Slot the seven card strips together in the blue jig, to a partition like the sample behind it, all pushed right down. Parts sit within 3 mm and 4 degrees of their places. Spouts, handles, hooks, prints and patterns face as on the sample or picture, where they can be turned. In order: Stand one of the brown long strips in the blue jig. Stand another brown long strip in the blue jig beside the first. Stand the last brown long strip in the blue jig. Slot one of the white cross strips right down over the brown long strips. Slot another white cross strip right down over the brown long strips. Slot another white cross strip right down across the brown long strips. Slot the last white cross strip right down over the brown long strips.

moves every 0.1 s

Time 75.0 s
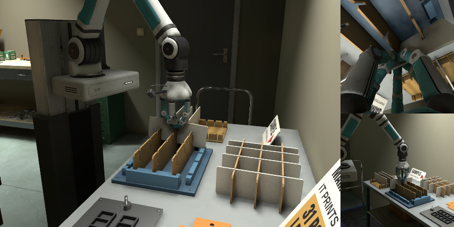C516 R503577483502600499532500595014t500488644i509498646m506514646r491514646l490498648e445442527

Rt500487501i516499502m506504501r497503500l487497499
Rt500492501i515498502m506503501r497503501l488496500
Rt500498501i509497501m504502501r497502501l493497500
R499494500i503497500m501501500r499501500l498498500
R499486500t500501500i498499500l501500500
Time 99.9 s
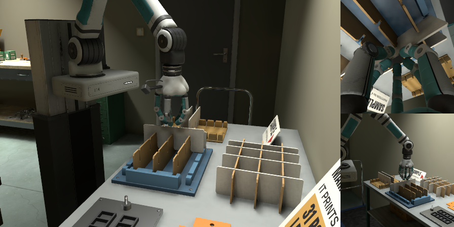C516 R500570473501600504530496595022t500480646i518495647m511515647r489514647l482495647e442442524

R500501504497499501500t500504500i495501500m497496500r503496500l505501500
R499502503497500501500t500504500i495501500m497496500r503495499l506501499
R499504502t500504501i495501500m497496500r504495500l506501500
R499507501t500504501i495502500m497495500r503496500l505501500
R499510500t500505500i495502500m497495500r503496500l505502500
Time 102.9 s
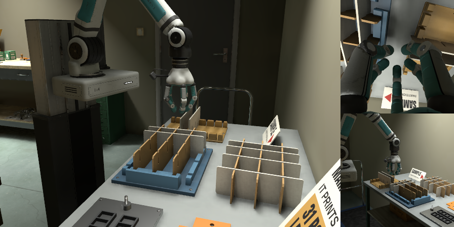C516 R507569507500600499588500547030t500476646i523493647m512518646r486519646l477493646e439437539

R505499530501519500500i499500500r501500500l501500500
R505499530500519500500i499500500
R505499530500519500500
R505500530501519499500
R505500530501520499500
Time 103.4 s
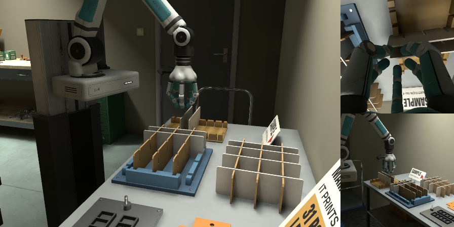C516 R511569524500600499599500513030t500476646i522493647m513518646r487519646l478493646e439436544

R504501530501520500500
R505503530501519500500
R505507528500519500500
R504513524500519500500
R502516517501515499500
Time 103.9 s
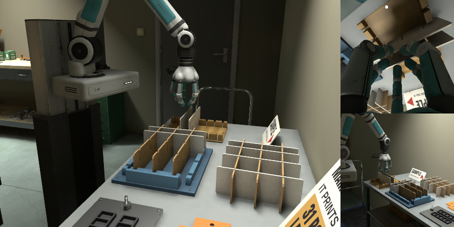C516 R514573539500600499597500477030t500476646i522493647m513518646r487519646l478493646e443437548

R500515508501509499500
R499510502
R498505500
hold
hold
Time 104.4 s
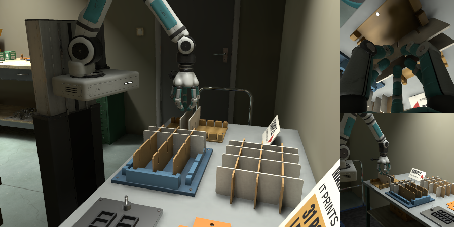C516 R514578541500600500595500470030t500476646i522493647m513518646r487519646l478493646e447439549

hold
R500507499
R500515499
R499515500
R499509500
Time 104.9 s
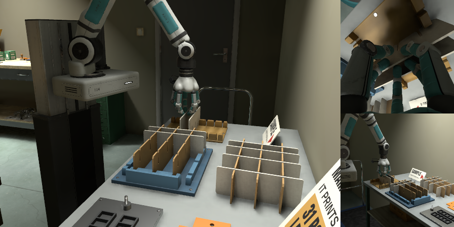C516 R514583541500600500595500470030t500476646i522493647m513518646r487519646l478493646e450441548

R498503500500500500500
hold
Rt500501500i498500500m500499500r500499500l501500500
Rt500504500i495501500m498496500r502496500l504501500
hold
Rt500504500i495502500m497496500r503496500l504501500
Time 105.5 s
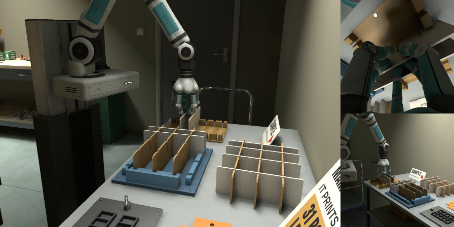C516 R514584541500600500595500470025t500479646i519493647m512516646r488516646l480494647e451441548

Rt500504500i495502500m497496500r503496500l505502500
Rt500504500i495502500m497496500r503496500
Rt500504500i495502500m497496500r503496500l505502500
Rt500504501i494502500m499500500r502498500l505502500
Rt500504500i494503499m500500499r500500499l506502499
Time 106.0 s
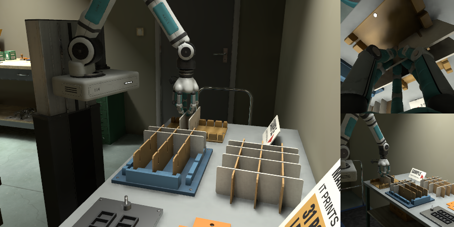C516 R514584541500600500595500470015t500485647i514495648m509513647r490513647l485495648e451441548

R499500499t500505500i493503499l507502499
Rt500506499i492503500r500500499l507503499
Rt500505500i491503501l506503499
Rt500506500m500499500l508503501
Rt500507499m500499500
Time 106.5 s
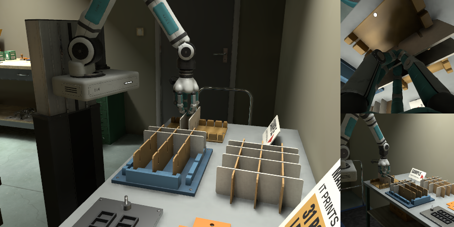C516 R514584541500600500595500470015t500489648i510497652m510514647r490514647l489497649e451441548

R499499500t500505497i490503494m497495498r503495498l508502495
R499495500t500505496i490503494m497494497r503494497l508502493
R499489500i490502494r503494497
R499478500i491502495
R498469500t500504497i492503495m498495497
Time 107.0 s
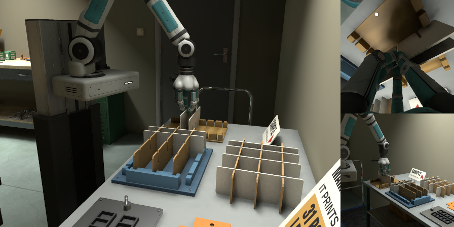C516 R514579541500600500595500470014t500490648i507498650m509514647r490514647l490498648e448439548

R498462500i492503495l507502495
R499460499i493503495
R499466499t500503497
R499475499
R499486500i493504495
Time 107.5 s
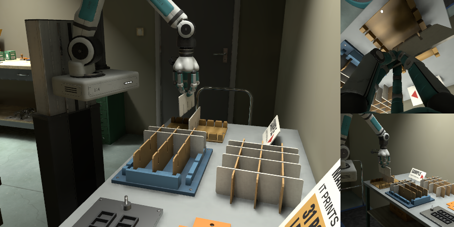C516 R514562541500600500595500470013t500489646i508498650m509514646r490513646l491497648e435435550

Rl506503496
hold
hold
hold
R498493495500496500500
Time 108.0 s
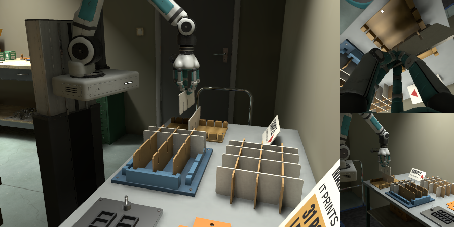C516 R514560541500600500596500470013t500489646i508498650m509514646r490513646l491497647e435435550

R496487488500491500500
R494487478500486500500t500503498
R492490470500483501500i493505496
R491494465500482501500l505503497
R491497464500481500500
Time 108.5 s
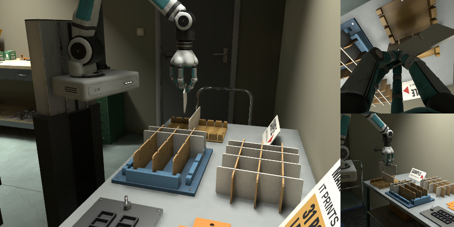C516 R511555527499600500600501498013t500489646i508498650m509514646r490513646l491497647e431434548

R491498465500481500500
R491498465500481501500
R491499465500482501500t500503498l505504497
R490499464500482501500
R490499464499481501500
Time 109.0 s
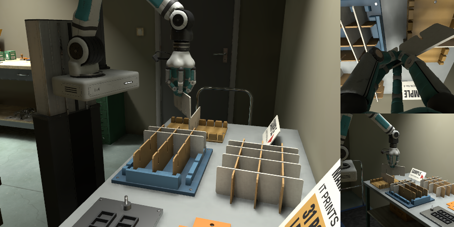C516 R507555508498600501595502532013t500489646i508498650m509514646r490513646l490497647e432434543

R491499465499481500500
R491499465500481500500
R490499465500481501500t500502499
R490499465499482501500
R490499465499482501500
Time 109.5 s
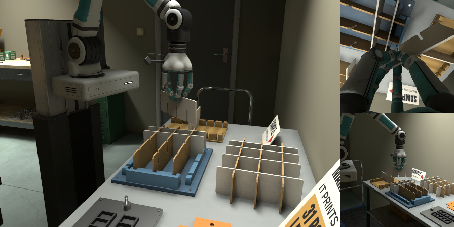C516 R502555490497600500578503562014t500489646i508498650m509514646r490513646l490497647e434436538

R491498465499481500500i494505496
R491499465499481500500
R491498465499482500500
R490499465499482501500
R490500465499481501500
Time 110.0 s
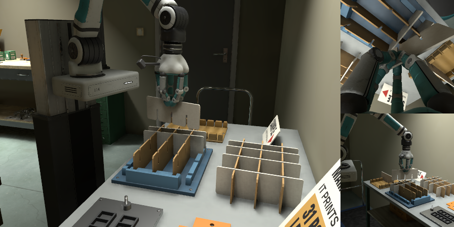C516 R498555471496600498553504585014t500489646i508498650m509514646r490513646l490497647e436438531

R491502465499481501500
R491505467499482500500
R492510471499483500500
R494512482499488500500
R497512493500493500500l504504497
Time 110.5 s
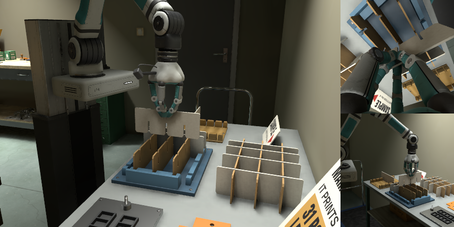C516 R494560457497600496527505596014t500489646i508498650m509514646r490513646l490497647e438441523

R499506499
R499501500t500502498
hold
hold
R500501501
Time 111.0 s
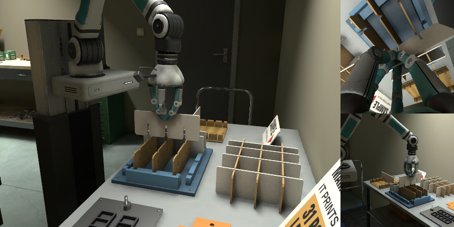C516 R494561457497600496526505597014t500489645i508498650m509514646r490513646l490497647e439442522

R500503501
R500506501
R499508501
R499509500
R499508500
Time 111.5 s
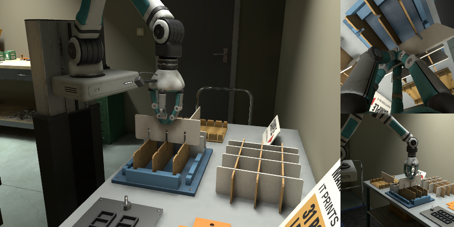C516 R495565457497600496526505597014t500489645i508498650m509514646r490513646l490497647e440443521

R499506500
R499504501
R499504501
R498505500
R498506500
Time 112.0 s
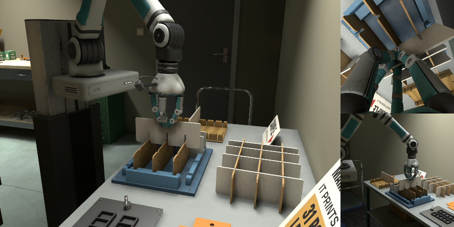C516 R495567457497600496526505597013t500489645i507498649m508514646r490513646l490497647e441444520

R498506500
R499506501
R498506501
R498505501
R498505500
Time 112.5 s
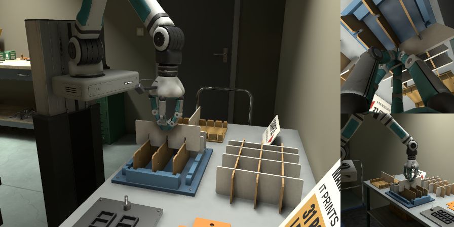C516 R495569457497600496526505597013t500489645i507498649m508514646r491513646l491497647e442444519

R498507500
R499507500
R499507501
R498506501
R498506500
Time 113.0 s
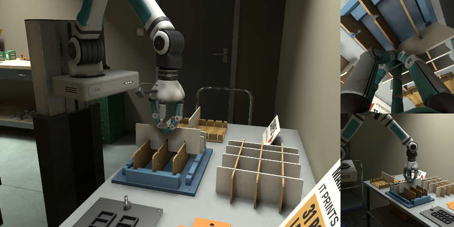C516 R495572457497600496526505597014t500489645i507498649m508514646r491514646l491498647e443445518

R498506500
R498506500
R499506501
R499507501
R500508500
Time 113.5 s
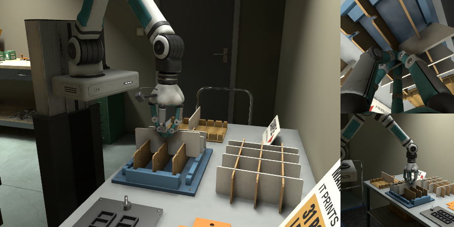C516 R495575457497600496526505597013t500489645i508498649m509514646r491514646l491498647e444446516

R499509500
R500509500
R501508500
hold
R499500500m498495498
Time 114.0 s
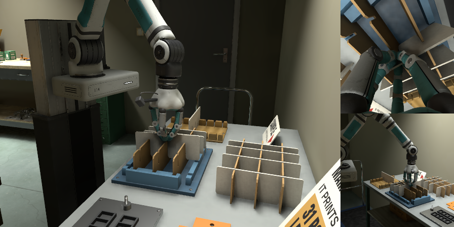C516 R495578457496600496526505597013t500489645i508498649m509514646r492514646l491498647e445447515

Ri494505497
Rt500502499
Rt500500499i497504497m499496498r500497498l501503498
Rt500493500i506501498m501499499r498500499l493501499
Rt500488500i515498498m503502500r496503500l487499500
Rt500488501i515498499m504503501r496503501l486498501
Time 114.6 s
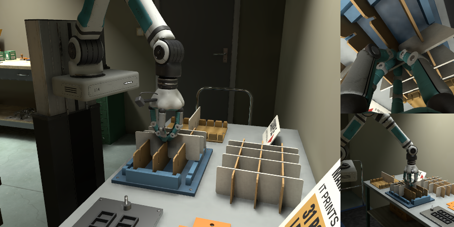C516 R495578457497600496526505597019t500483645i511498648m509515646r491515646l488497645e445447515

Ri515497499m505503501r496503501l487497502
Rt500498501i507497499l492497501
R499494500i502498500m501500500r499501500l498498500
R499488500t500501500i499499500l502500500
R499484500t500501500l503500500
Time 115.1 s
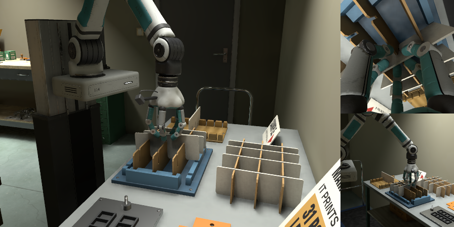C516 R495576457497600496526505597029t500476646i523495647m513518647r487518646l476494647e444446516

R499483500t500499500i499499500m499499500l501500500
R500487501500501499500t500502500i496500500m497497500r502497500l503500500
R499493502501501499500t500503500i495501500m497496500r503496500l505501500
R499498503502502499500i495501500m497496500
R500499503502502498500t500504501i494501500m497495500r503496500l506501500
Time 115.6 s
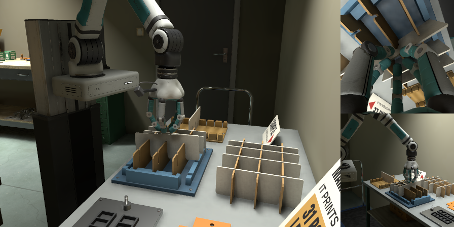C516 R495571458498600497527503596022t500479646i519495647m510514647r489515647l481495647e442445518

R501501504502502498500t500504501i494501500m497495500r503496500l506501500
R500501503502502498500t500504500i494501499m496495499r503496500l506501499
R500504502t500506500i494502500m496495500r503496500l506502500
R499507501t500506500i495502500m496495500r503496500l506502500
R499510501t500505500i495502500m496495501r503495500l505502500
